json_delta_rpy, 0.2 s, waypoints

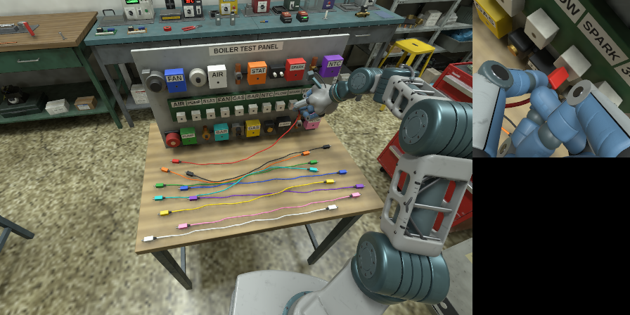R 717 37 196, 46 49 -74, 50 -83 -25, 0, tips 0 -18 156, -23 0 98, 0 -13 135, -3 0 151. Base. Head 9 50. Camera 14 174 697, 64 10 -76, 15 -99 0

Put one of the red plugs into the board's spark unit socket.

{"arm": {"position": {"x": 11.2, "y": 6.7, "z": 1.1}, "rotation": {"roll": 0.3, "pitch": -0.8, "yaw": -0.2}, "thumb": {"thumb_x": 0.0, "thumb_y": 28.6, "thumb_z": -19.4}, "index": {"index_x": -0.1, "index_y": 0.0, "index_z": 0.0}, "middle": {"middle_x": 0.0, "middle_y": 1.5, "middle_z": 2.5}, "ring": {"ring_x": 17.5, "ring_y": 0.0, "ring_z": -13.2}}, "base": {"forward": 0.2, "left": 0.0, "turn_left": 0.0}, "head": {"pan": -0.1, "tilt": 0.0}}
